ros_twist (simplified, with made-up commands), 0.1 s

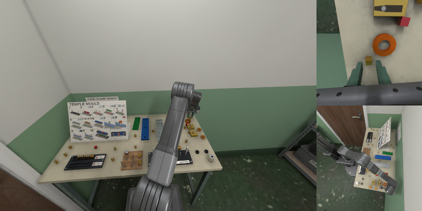R 686 -352 27, 14 1 -99, -10 99 0, 28. Base. Camera -79 -8 678, 83 -6 -56, -7 -100 0

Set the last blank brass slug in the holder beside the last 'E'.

twist: {linear: {x: 0.001, y: 0.003, z: -0.006}, angular: {x: 0.00, y: 0.00, z: 0.00}}
gripper: {position: 0.028}
cmd_vel: {linear: {x: 0.000, y: 0.000}, angular: {z: 0.00}}
